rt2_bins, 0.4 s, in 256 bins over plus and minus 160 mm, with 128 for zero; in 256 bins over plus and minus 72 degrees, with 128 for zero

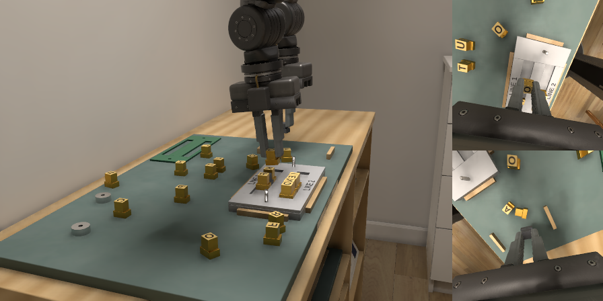R 474 -190 90, -3 0 -100, 98 -20 -2, 15. L 432 1 81, -12 -1 -99, -99 -7 12, 15. Base. Camera 165 732 307, 42 -86 -28, -90 -43 -3

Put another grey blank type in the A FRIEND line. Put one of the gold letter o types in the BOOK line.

0 128 128 128 128 128 128 255 128 129 113 128 128 128 255 128 128 128
